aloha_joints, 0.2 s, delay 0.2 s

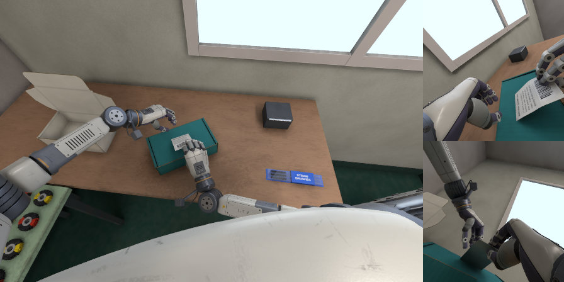R joints 6 18 -62 88 -110 -61 124, 488 -8 137, 94 16 -29, 29 1 96, 0, tips 16 35 122, 20 47 124, 4 48 124, -13 47 122, -27 50 109. L joints 54 33 -76 75 108 -30 -47, 604 38 124, 6 -36 -93, -48 81 -34, 22, tips 15 -28 125, 21 -65 125, 4 -66 125, -12 -66 121, -27 -68 109. Torso joints 770. Base. Head -14 57. Camera 118 -17 718, 52 -13 -84, -24 -97 0
[0.944, 0.570, -1.321, 1.309, 1.883, -0.518, -0.814, 0.23, 0.015, -0.028, 0.125, 0.021, -0.065, 0.125, 0.004, -0.066, 0.125, -0.012, -0.066, 0.121, -0.027, -0.068, 0.109, 0.105, 0.312, -1.077, 1.529, -1.924, -1.058, 2.161, 0.00, 0.016, 0.035, 0.122, 0.020, 0.047, 0.124, 0.004, 0.048, 0.124, -0.013, 0.047, 0.122, -0.027, 0.050, 0.109, 0.770, 0.000, 0.000, 0.000, -0.248, 0.999]

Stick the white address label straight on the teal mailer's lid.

[0.944, 0.533, -1.332, 1.286, 1.860, -0.502, -0.796, 0.23, 0.015, -0.027, 0.125, 0.021, -0.065, 0.125, 0.004, -0.066, 0.125, -0.012, -0.066, 0.121, -0.027, -0.068, 0.109, 0.163, 0.240, -1.071, 1.391, -1.931, -1.085, 2.205, 0.00, 0.017, 0.045, 0.120, 0.020, 0.041, 0.122, 0.004, 0.045, 0.124, -0.013, 0.047, 0.122, -0.027, 0.049, 0.109, 0.770, 0.000, 0.000, 0.000, -0.247, 0.999]
